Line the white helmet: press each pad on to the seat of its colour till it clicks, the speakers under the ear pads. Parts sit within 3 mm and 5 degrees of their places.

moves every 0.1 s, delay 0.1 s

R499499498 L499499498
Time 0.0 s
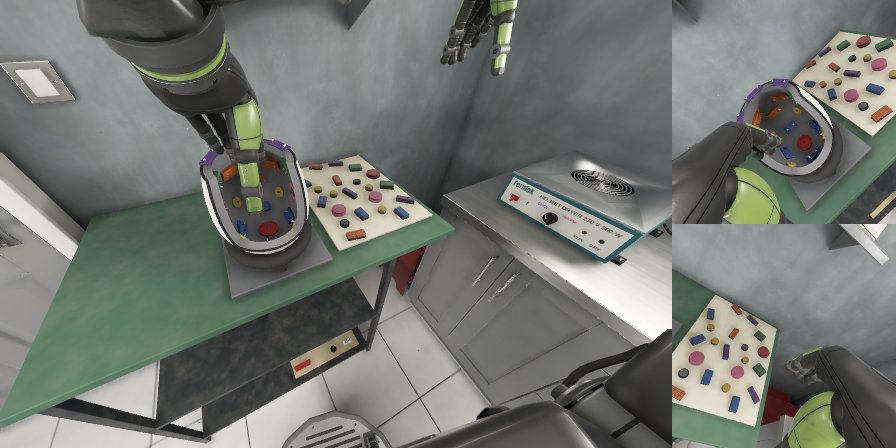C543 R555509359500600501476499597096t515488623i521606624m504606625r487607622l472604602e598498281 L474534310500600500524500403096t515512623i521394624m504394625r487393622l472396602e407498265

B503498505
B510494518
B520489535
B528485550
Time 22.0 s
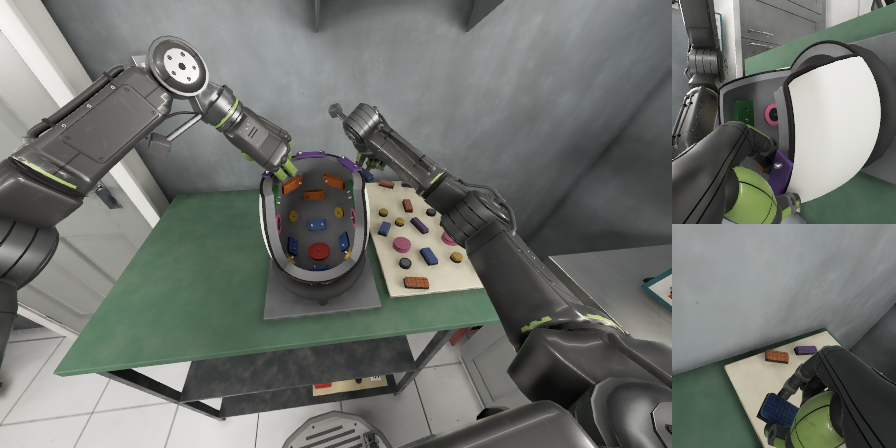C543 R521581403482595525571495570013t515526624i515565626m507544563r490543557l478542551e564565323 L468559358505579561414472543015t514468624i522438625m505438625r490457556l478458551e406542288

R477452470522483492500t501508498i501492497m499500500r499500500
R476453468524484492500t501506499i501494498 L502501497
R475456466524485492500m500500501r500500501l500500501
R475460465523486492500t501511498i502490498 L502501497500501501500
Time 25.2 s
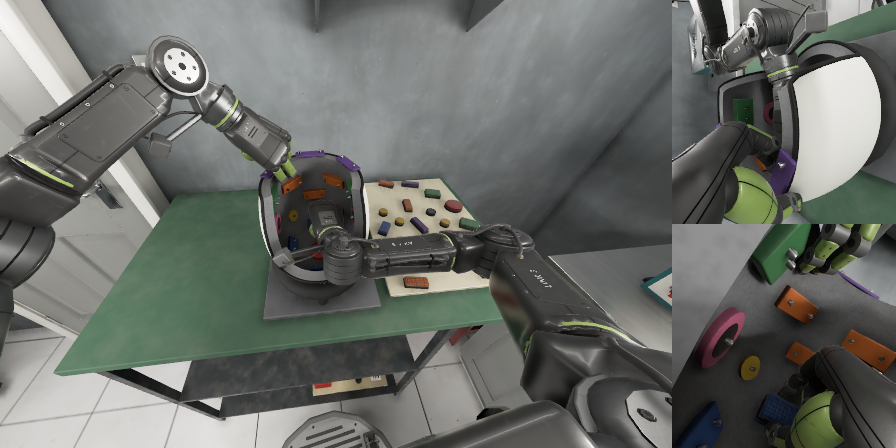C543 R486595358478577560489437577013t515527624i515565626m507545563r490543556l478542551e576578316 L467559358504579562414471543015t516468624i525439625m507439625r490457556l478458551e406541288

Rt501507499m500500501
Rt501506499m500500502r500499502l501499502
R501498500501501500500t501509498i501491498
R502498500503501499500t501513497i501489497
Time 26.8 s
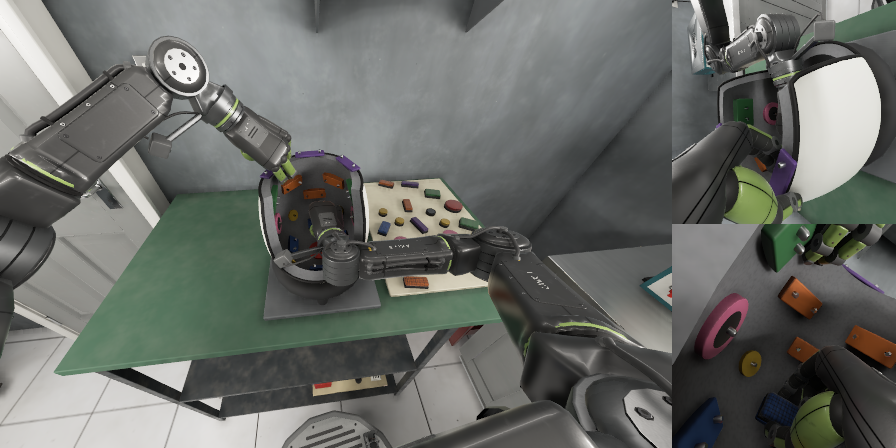C543 R486597361480576562489435575013t515526624i515565626m507544566r490542559l479541553e576580316 L467559359504579562414471543015t516469624i525439625m508439625r490457556l478458551e406541288

Rt501514497i502487497m500501498r500501498l500501499
R501502500t503528490i505473489m500501499r500500499l500500499
R501503500t506545478i509457476r500500499
R501504499t508552469i512451467m500500499r500500499l500500499
R501506499i512451466m500500498r499501498
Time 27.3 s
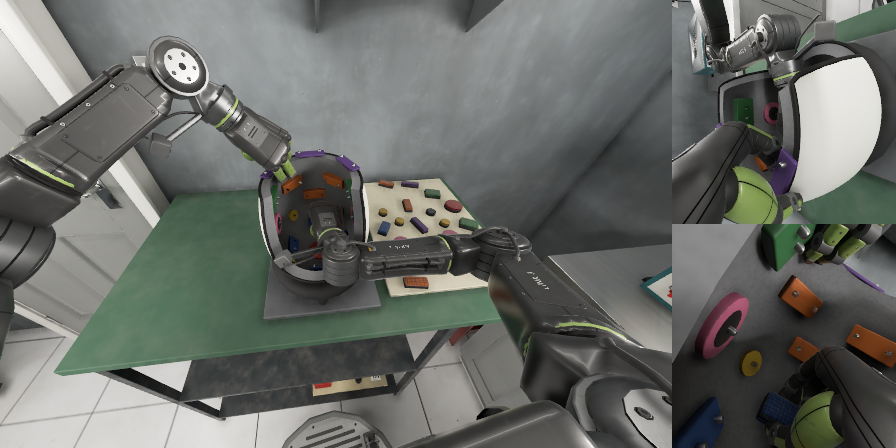C543 R486597361480575563490435575011t515528624i515564625m507544566r490542559l478541553e576580316 L467559359505579562414471543015t516469624i526439625m509439625r490457556l478458551e406541288

R501508500t507549470l500501498 L502501497
R501509502t506544473i512446465
R501509504t506542474i513443463m500501499r500500499 L502501497
R501509505t506540476
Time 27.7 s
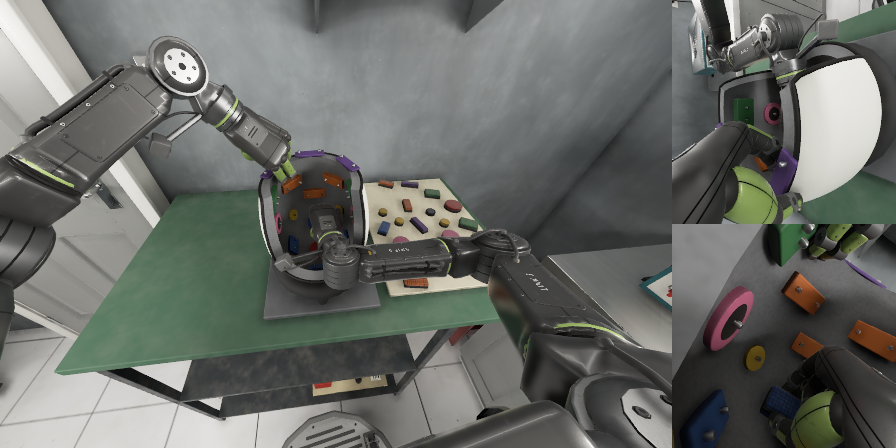C543 R486599361479575563490434575007t515536622i514572624m507544564r490543557l478542551e576581316 L467559359505578562414471543015t516469624i526439625m509439625r490457556l478458551e406541289

R501510506 Lt507449466i494527487m496522489
Rt507541473i513443467e499498501 L501502498
hold
Lt509449465m498523488
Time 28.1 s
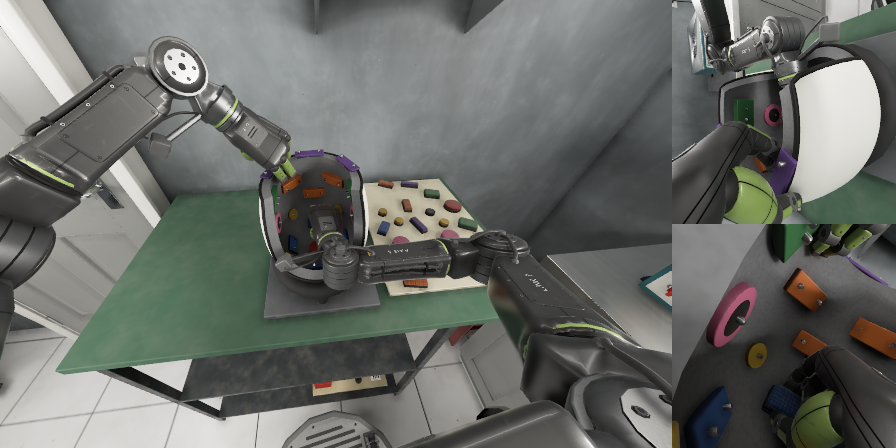C543 R485600362479574563490434574006t515538621i514574624m507545563r490543556l478542551e576581317 L467559359504578562414471543015t515468624i523438625m507438625r490457556l478458551e406541289

hold
hold
L503502500
R502506503t505529484i509454482
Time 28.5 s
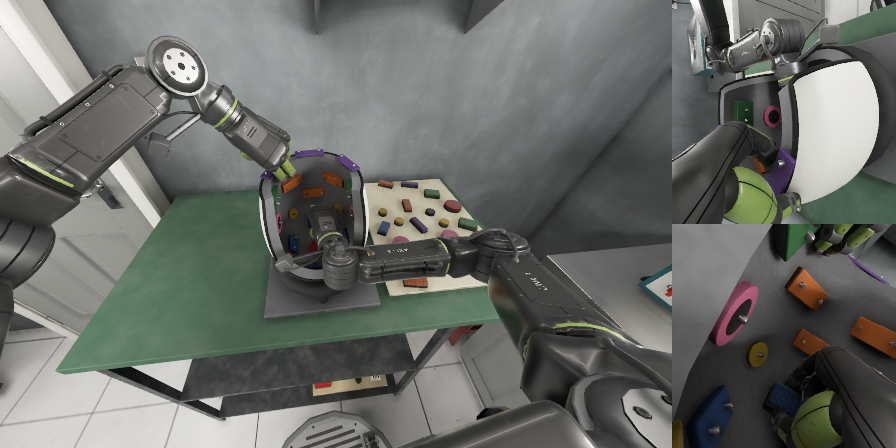C543 R485600362479574564489434574006t515539621i514575624m507545563r490543556l478542551e576581317 L467558359504579562415471543015t515468624i522438625m506438625r490457556l478458551e406541289

R502502500499501500500t501509497i502485498 L503503500
R501497498500500500500t500499500i500501500 L504503501
R501496499
R501495501t500501499
R500494503 L503503499
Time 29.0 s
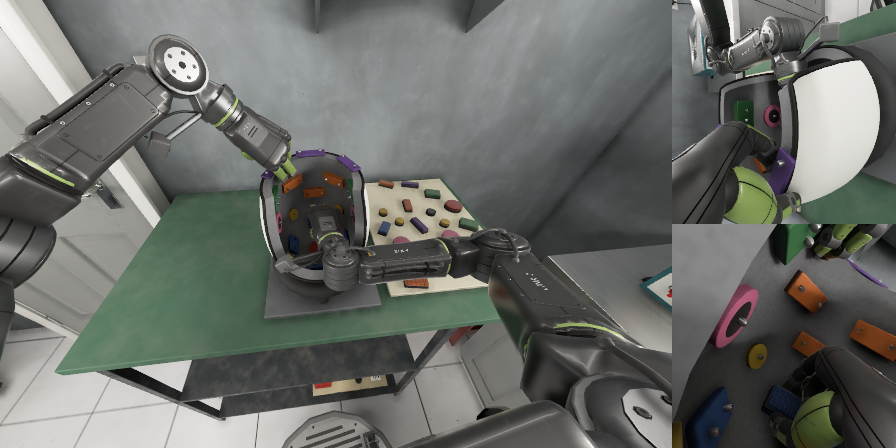C543 R486599361479574564489434574010t515535622i514576624m507545563r490543556l478542551e576581316 L468558358505579561415471543015t515468624i522438625m506438625r490457556l478458551e406541289

R500493503t501504498i500498500
R501488497t501507498i500495500
R501482492501500500500t501509497i500493500
R500472490502500498500t501512496
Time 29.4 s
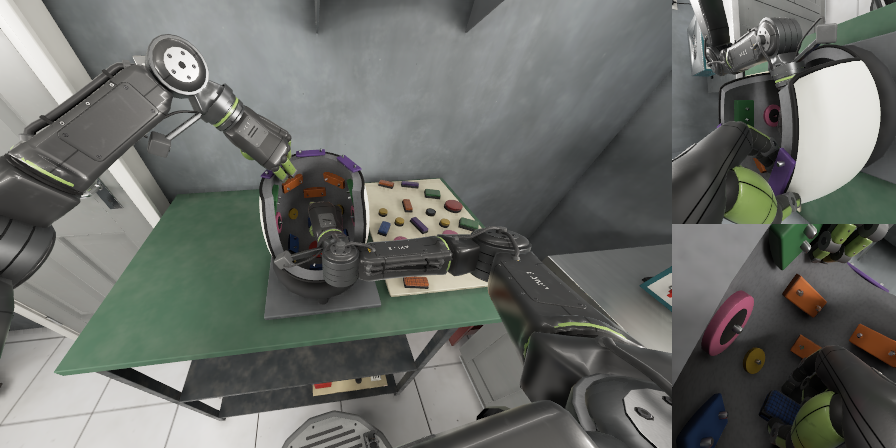C543 R486597361479575563489434574015t514530623i514574624m507545563r490543556l478542551e576580316 L468558358505579562415471543015t515468624i522438625m506438625r490457556l478458551e406541288

R499464491503500496500t502513496i500497500e493481509
R499459491503500495500t500492502i500500501m500499504r500499504l500499501e491477510
R500455492504499494500t499485504i500501501m500499506l501498505e492475509
R502454493505499494500t499484504i500502501r500497505l500499504e495473508
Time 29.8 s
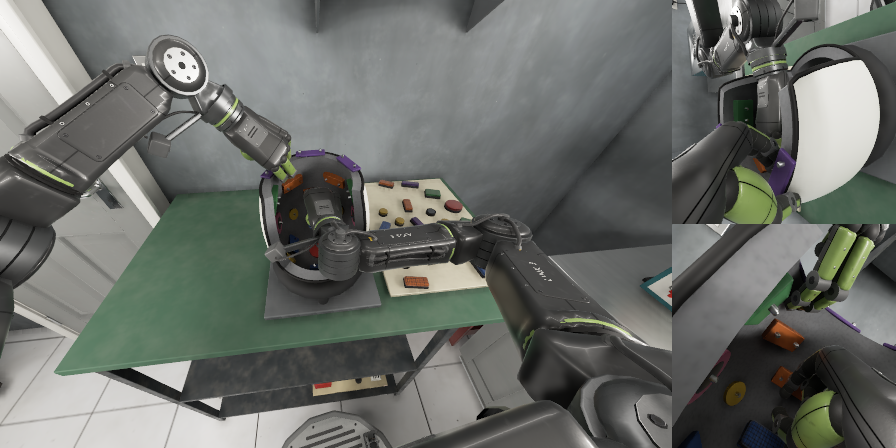C543 R485583357483573566486432572002t516540620i515569624m507545564r490542557l478541551e573573319 L467559358505579562415471543015t515468624i522438625m506438625r490457556l478458551e406541288

R505456495505500495500t500490503m499500506r500499505l500499503
R508458496504500495500t500495501m499501503r500499505l501498503
R512459498504500495500m500500502r500501503l501498503
R518456500505501494500t500499500m500500502r500500502e511474500
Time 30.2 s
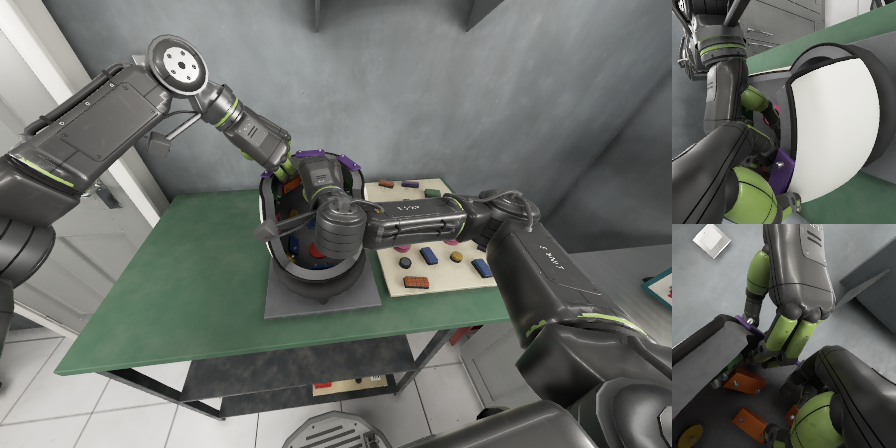C543 R487563355489570571479429567019t515523624i515572625m506544571r490540563l478539556e572561322 L467559358505579561415471543015t515468624i522438625m506438625r490457556l478458551e406541288

R524455501505502492500e513470498 Lt508449466
R528462502504503490500m500500502r500500501l500501501e517474495
R531472503502504489500m500500502e520478493
R535486505498505488500
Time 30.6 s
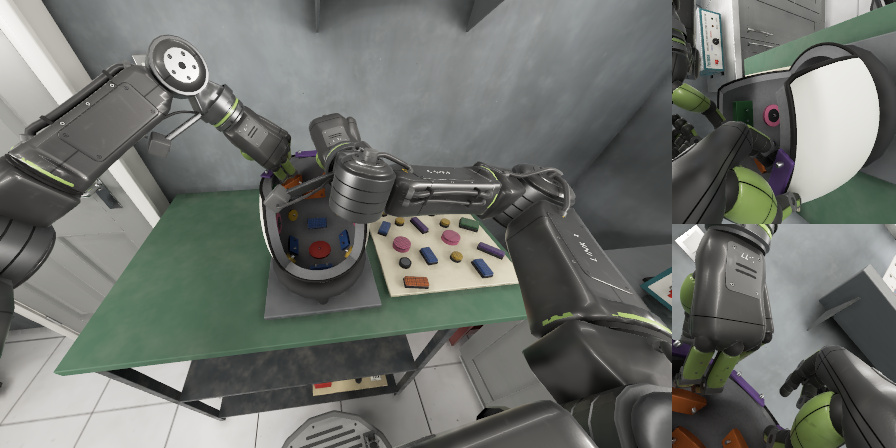C543 R497546356499565576472427563020t515522624i515572625m506544573r490540565l479538558e578550321 L467560358504579561414471543015t515468624i522438625m506438625r490457556l478458551e406541288

R538497504494505487500t500492500i500507500l500500501
R539508504490505488500t500486500i500513500
R539521503487505489500
R542531502484505490500
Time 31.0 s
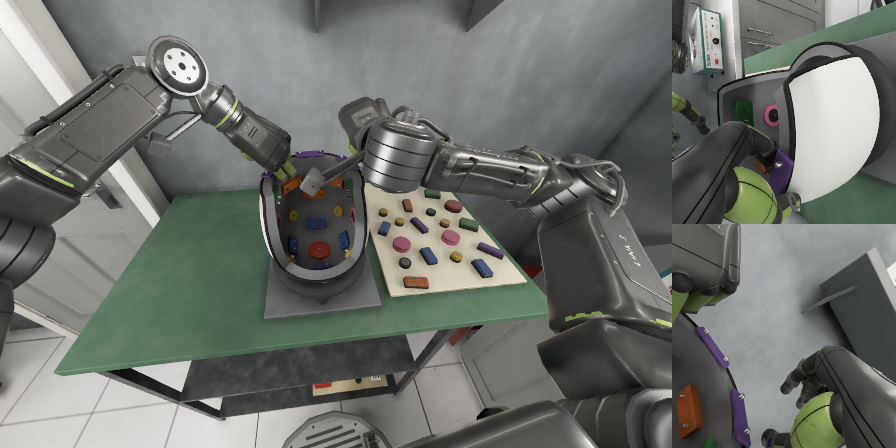C543 R513544358517570569464439571030t515516624i515578625m506544574r490540566l478539559e588545316 L467559358504579561414471543015t515468624i522438625m506438625r490457556l478458551e406541288

R543539500481505493500e529507482
R542543498481505496500
R540545497482505498500
R538547495484506499500
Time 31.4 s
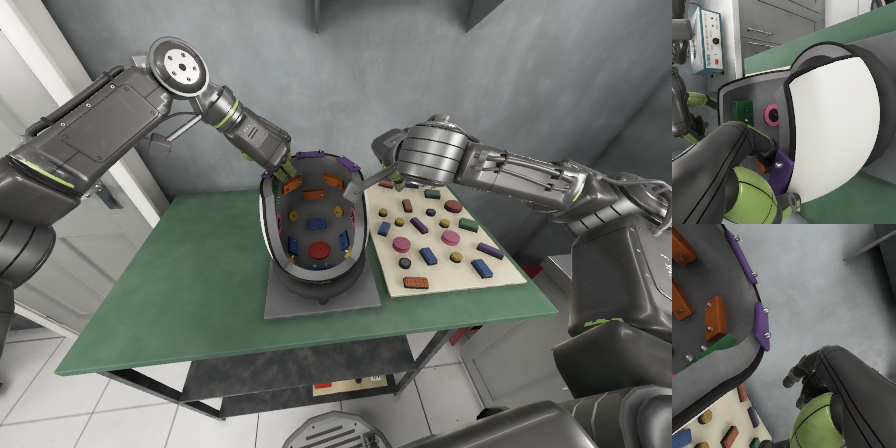C543 R532561358530583547464464586041t515508624i515584625m506544574r490540566l478539559e601549308 L467559358504579561414471543015t515468624i522438625m506438625r490457556l478458551e406541288

R538548493485506500500
R537548491487506501500
R536547490490507502500
R533544489492507502500
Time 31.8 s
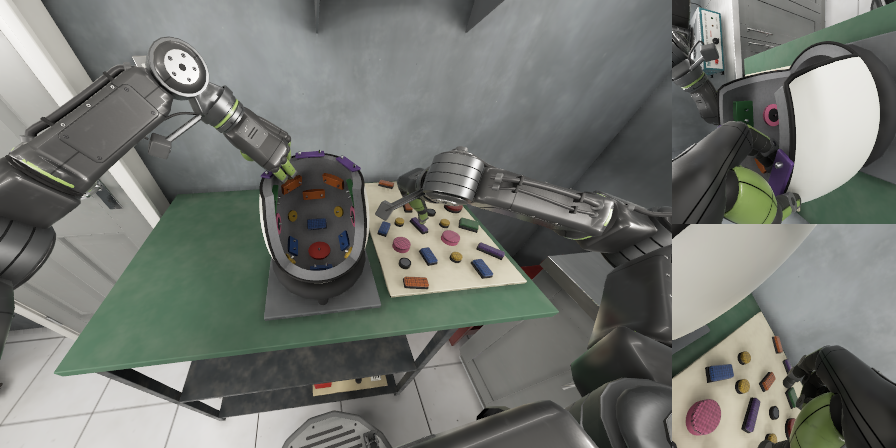C543 R549583355533591524472485595041t515508624i515584625m506544574r490540566l478539559e612556297 L467559358504579561414471543015t515468624i522438625m506438625r490457556l478458551e406541288

R529540489494505501500
R523534490497503500500
R517527492499502500500
R509521495
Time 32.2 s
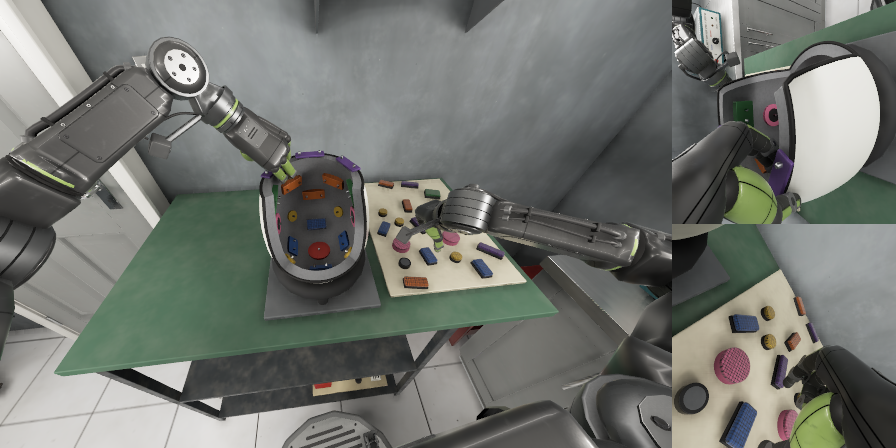C543 R561602350533594513480494598041t515508624i515584625m506544574r490540566l478539559e620558286 L467559358504579561414471543015t515468624i522438625m506438625r490457556l478458551e406541288

R503514497
R500507499
R500501499
hold
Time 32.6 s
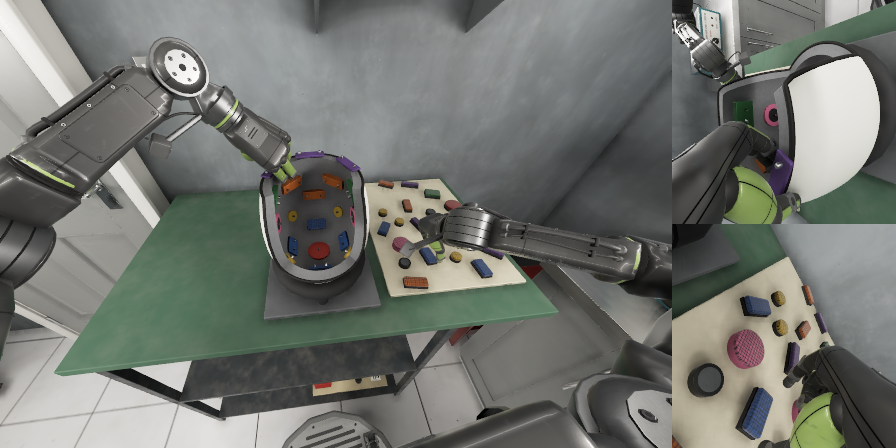C543 R564609349533594512481494598041t515508624i515584625m506544574r490540566l478539559e621559283 L467559358504579561414471543015t515468624i522438625m506438625r490457556l478458551e406541288

hold
R498505499
R497512499500500501500
R498513498
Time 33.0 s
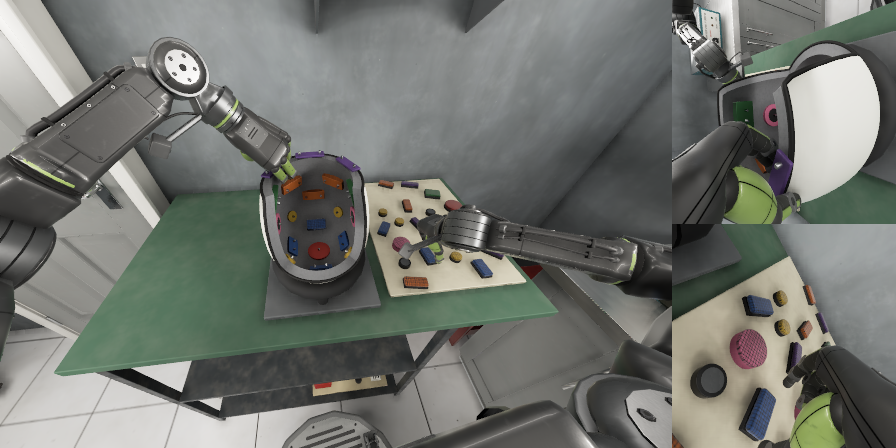C543 R563611349533594512481494598041t515508624i515584625m506544574r490540566l478539559e621559284 L467559358504579561414471543015t515468624i522438625m506438625r490457556l478458551e406541288

R499510498t500502500i500498500
R500508499t501508500i501493500m500500499r500500499
R500505499t500505500i500495500m500499500r500499500
R500502499t500504500i500495500r500500501
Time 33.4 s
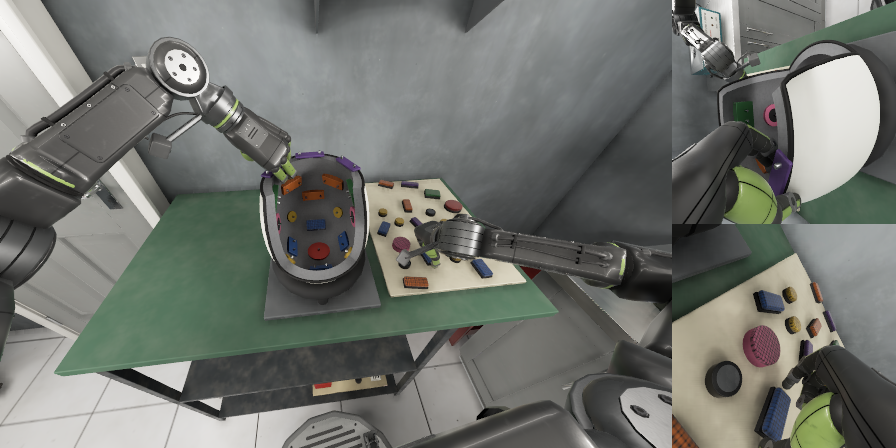C543 R563616349532594512481494598035t515512624i515580625m506544574r490540566l478539559e621561284 L467559358504579561414471543015t515468624i522438625m506438625r490457556l478458551e406541288

Rt500503500i500496500m500500501r500500501
Rt500501500i500498500
Rt502523496i503477496m500500498r500500498l501501499
Rt504543486i506458485m500500497r500500497l501501497
Rt506554477i508449475m500500497
Rt505549481i507454479m500500497r500500497l501500497
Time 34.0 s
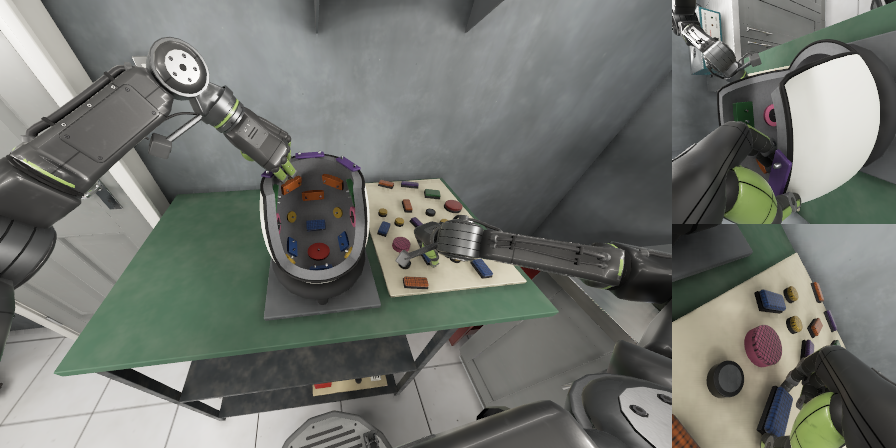C543 R563616349532594512481494598029t515515624i515576625m506544573r490540565l479539558e621561284 L467559358504579561414471543015t515468624i522438625m506438625r490457556l478458551e406541288

Rt504544484i507456483m500500497r500500497l501500498
R500495499t503533490i506461488m500500497l500500498
R500491499t501525494i503468493m500500497r500500497l500500498
R500487499t503516497i497476495m500500497l500500498
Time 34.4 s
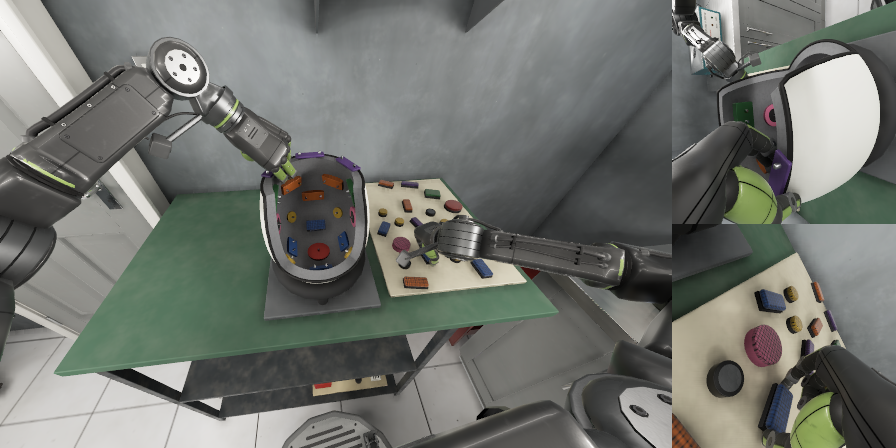C543 R563616349532594512481494598027t514519624i521579625m506544569r490540561l479540555e621561284 L467559358504579561414471543015t515468624i522438625m506438625r490457556l478458551e406541288

R500484499t507514498i490481496m500500497r500501497l500501498
R500489498t508512499i497486498m500500497r500501497l500501498
R500496498t504510499i500490499m500500497l500501498
Rt501509499i501491499m500501498r500501498
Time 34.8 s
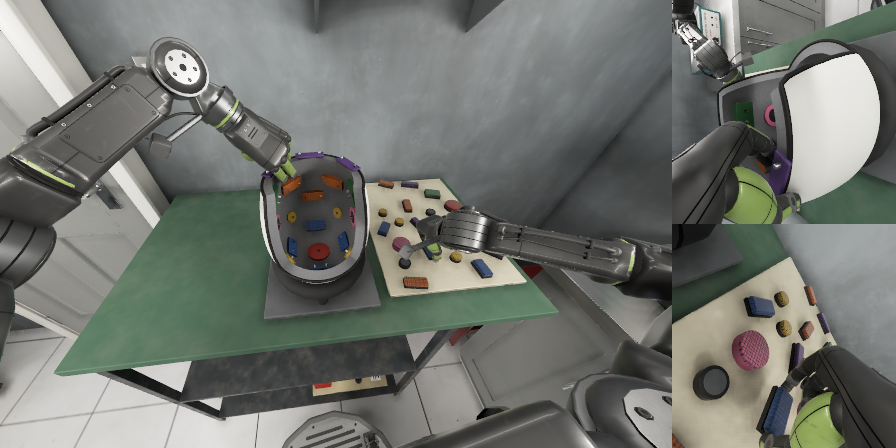C543 R563611349532594512481494598030t517515625i514576625m506544565r490541558l479540553e621560284 L467559358504579561414471543015t515468624i522438625m506438625r490457556l478458551e406541288

Rt499513498i502488498l500501499
Rt498517497i502483497r499502499 Lt507449466i498526488
Rt499522496i503479496
R498494498499500500500t500525495i503476495
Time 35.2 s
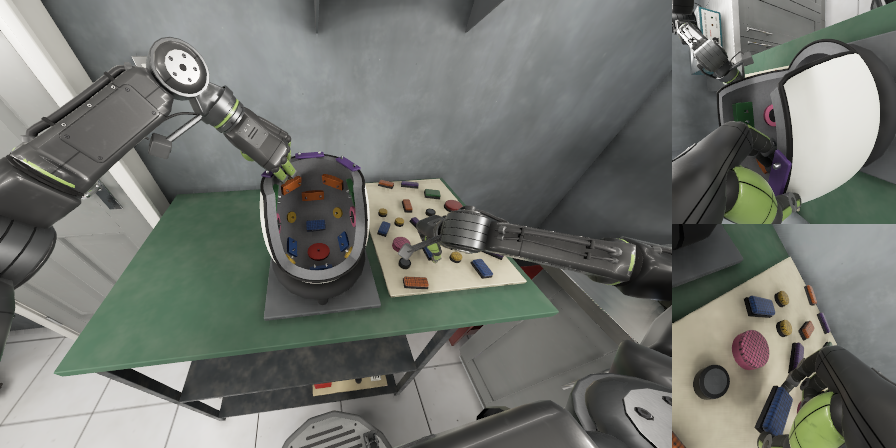C543 R563611349532594512481494598030t517515625i515577625m506545563r490542556l478541551e621560283 L467559358504579561414471543015t515468624i522438625m506438625r490457556l478458551e406541288

R496487496497500501500t501524495e498494505
R489482489492500504500t501523495i503477495 L502501496501502499500
R479482480484500507500t500522496i502479495m500500499
R470482471478497509500t500520496i502480496
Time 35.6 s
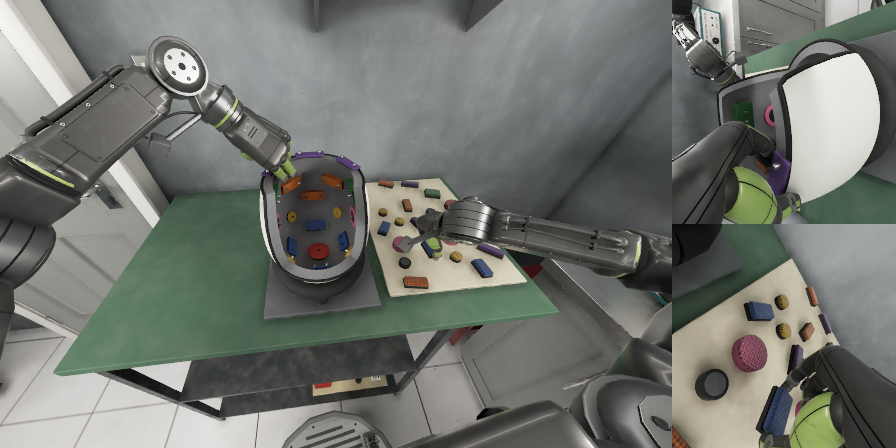C543 R561606347530595506481500598030t516515624i515576625m506545563r490543556l478542551e620557285 L467559358505578562414471543015t514468624i521438625m506438625r490457556l478458551e405541288

R464480465476493509500 L503501497501502500500
R461477461477490509500t500519497i502481497
R461475460480488508500t500518497i502483497
R462475461483487508500t500517497 L503500496
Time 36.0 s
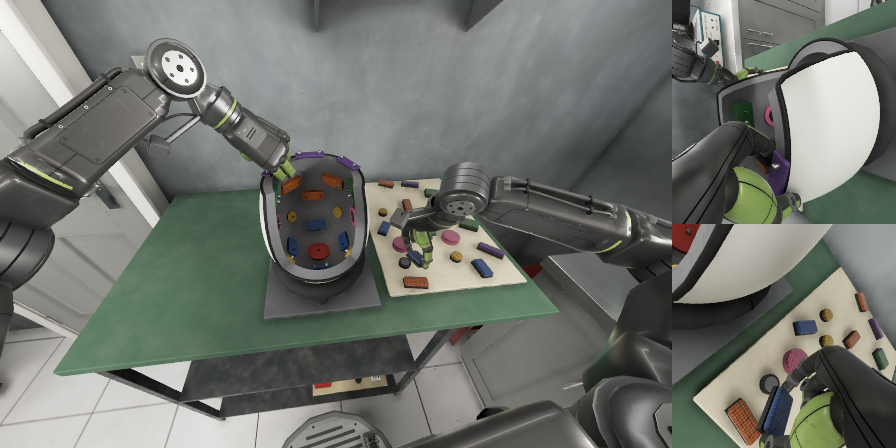C543 R545598331518595475470529591030t515515624i515576625m506545562r490543556l478542551e615556293 L467559359506578563415471544015t514468624i521438625m506438625r490457556l478458551e405542288

R462476463485486508500t501516498i502484497
R465478467488487508500t501515498i502485497
R468481473492489507500e482495518
R468482477495491508500
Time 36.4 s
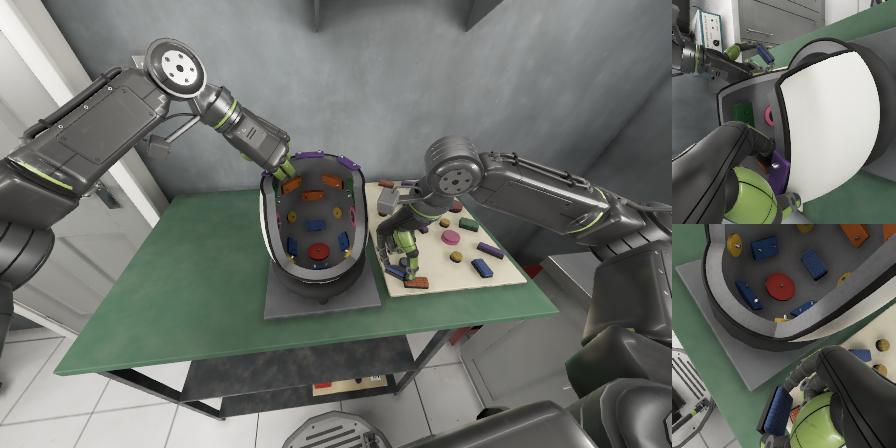C543 R529588315515590459449543574030t515515624i515576625m506545562r490543556l478542551e608555302 L467559358506578563415471544015t514468624i521438625m506438625r490457556l478458551e405542288

R465483481498492508500t501520497i502481497
R463486488501496509500t501523496i502479496
R460489498504500510500i503478495
R461493508507505511500t501521496i503479495
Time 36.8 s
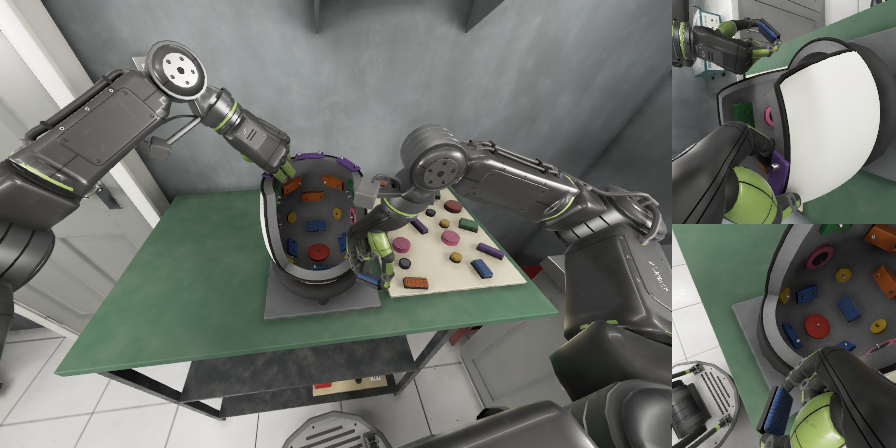C543 R513582308509590457436538566030t515515624i515576626m506545562r490543556l478542551e598554310 L467560358506578563415471544015t514468624i521438625m506438625r490457556l478458551e405542288

R463497516508509510500t501519497i503481496
R467502522509512509500t501518497i502482497
R471506526509515509500t501519496i502481496
R475509528508515509500t501521496i502480496
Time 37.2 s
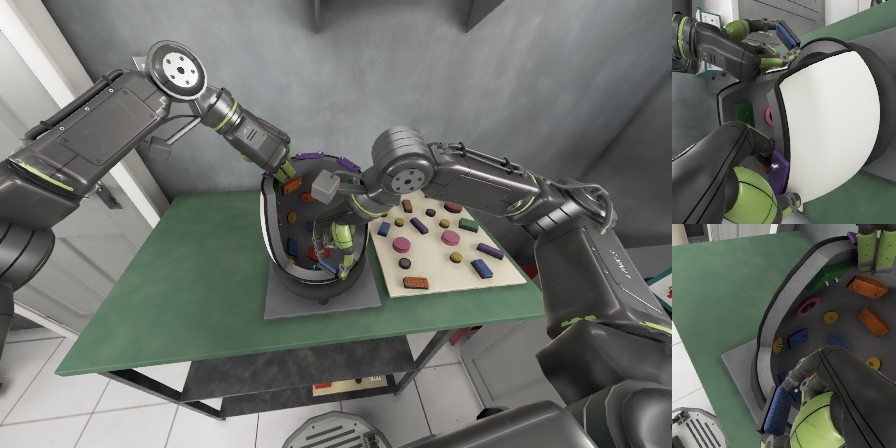C543 R496580315491594468439521577030t515515624i516576625m506545562r490543556l478542551e589555316 L467560358506578563415471544015t514468624i521438625m506438625r490457556l478458551e405542288

R479511527507515509500
R481514528507516509500i502479495e491512503
R483517531506517509500 Lt507449466m499524487
R486519532504516509500
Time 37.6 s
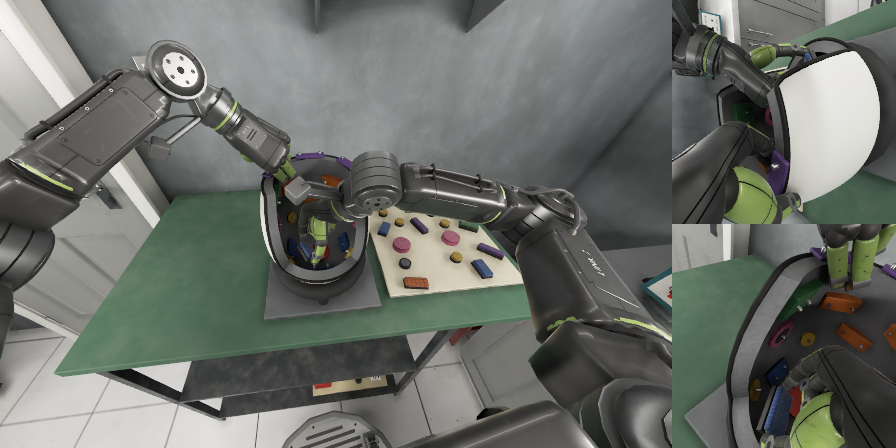C543 R485585328472594482457505590030t515515624i516576626m506545562r490543556l478542551e584559318 L467559358506578563415471544015t514468624i521438625m506438625r490457556l478458551e405542288

R491519530503515509500
R495516523502513507500 Li498527487m501523488
R497512514502508504500t502522496i502479495
R498507506501504502500
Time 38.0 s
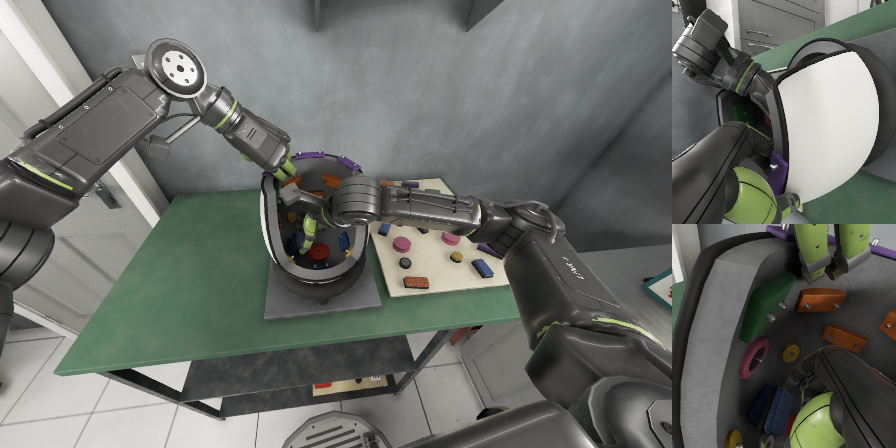C543 R479592341458590493478497597030t515515624i516576625m506545562r490543556l478542551e581567318 L467559358506578562415471544015t514468624i522438625m504438625r490457556l478458551e406542287

R499503501 Lt506449466i496524489m499523487
L503501496500501500500
Ri502478495
L503500496
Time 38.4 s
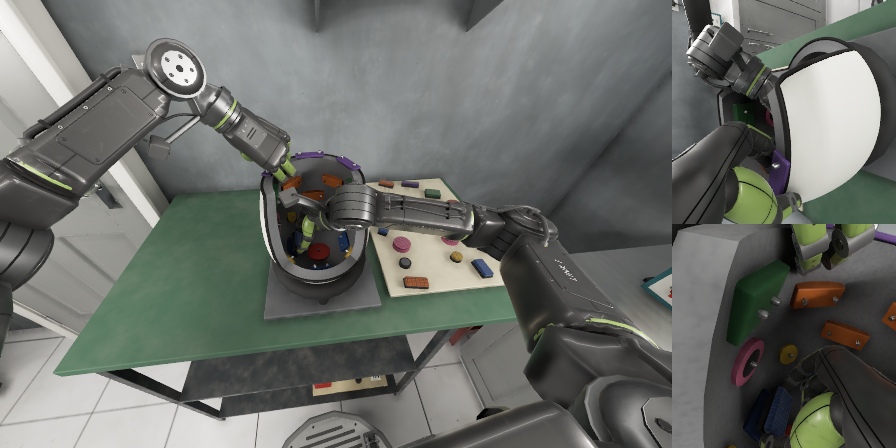C543 R478594344456590495481496598030t515515624i516576625m506545562r490543556l478542551e580569318 L467559358506578563415472544015t515468624i523438625m505439625r490457556l478458551e405542287

R501498498499502501500 Li497525488
R501499497497506501500
R500499497497506501500
R500500498499503500500
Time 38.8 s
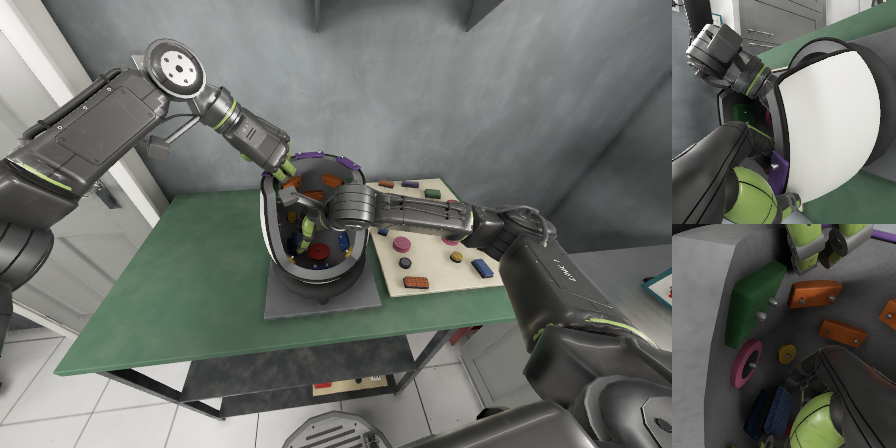C543 R478594343455589495485498599030t515515624i515576625m506545562r490543556l478542551e579569318 L467559358506578563415472544015t514468624i523438625m504439625r490457556l478458551e405542287

R499500498i502479495
R499501498
R498501499
R498502498
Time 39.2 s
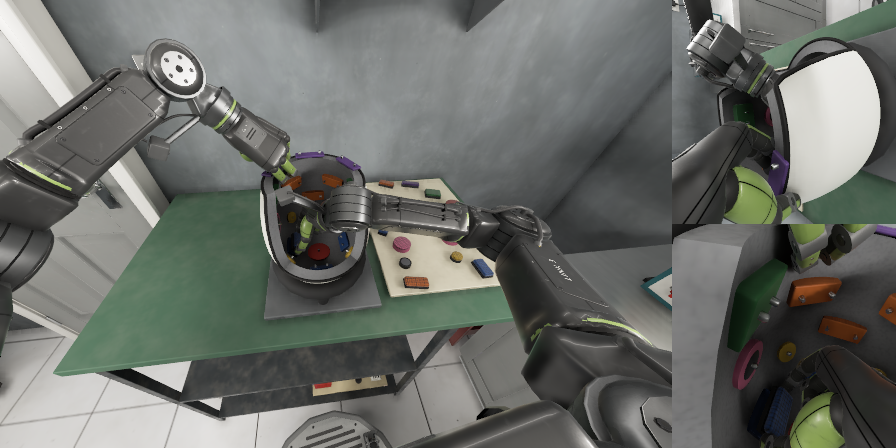C543 R477595343455589495488499599030t515515624i515576625m506545562r490543556l478542551e578569318 L467559358506578563415472544015t514468624i523438625m504439625r490457556l478458551e405542287

R498502498
R497502498
R498501499
hold
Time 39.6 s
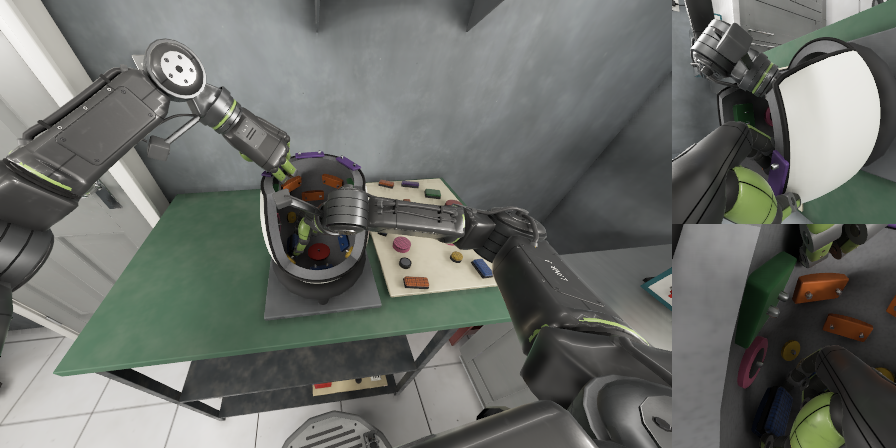C543 R476596343455589495488499599030t515515624i515576625m506545562r490543556l478542551e577570319 L467559358506578563415472544015t514468624i523438625m504439625r490457556l478458551e405542287

hold
hold
R499501497t504536490i504466489m500500501r500500501
R499501496t507552478i508451476l501500501
R498502495t508556474i510447473
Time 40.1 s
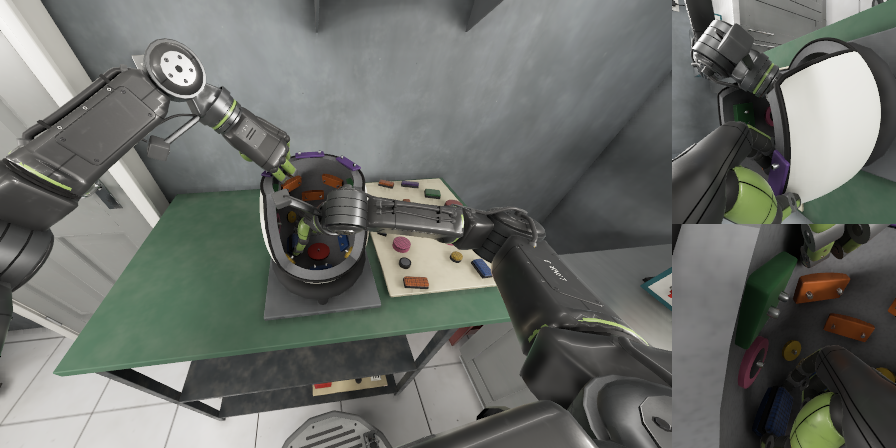C543 R476596343455589496488499599030t515515624i514576625m506545563r490543556l478542551e577570319 L467559358506578563415472544015t514468624i523438625m504439625r490457556l478458551e405542287

R497503494i511446472r500500499
R496504494t507553475i511444471l500500499
R495506495t506548477i511440470
R494507497t506545479i512437470m500500499e495501501 L502502497
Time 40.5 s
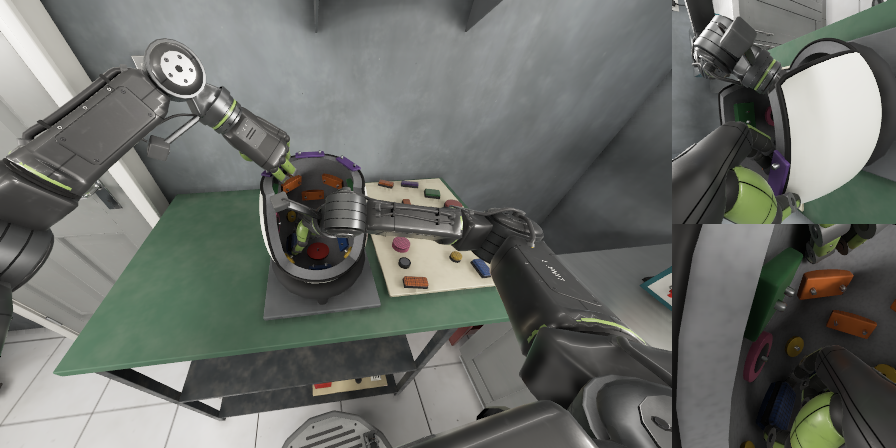C543 R475597342455589496488499599025t515524623i513583624m506545563r490543557l478542552e576571319 L467559359506578563415472544015t514468624i523438625m504438625r490457556l478458551e405542288

R493508498
R493508498
Rt507546476i511438475r500501500 L501503497
hold
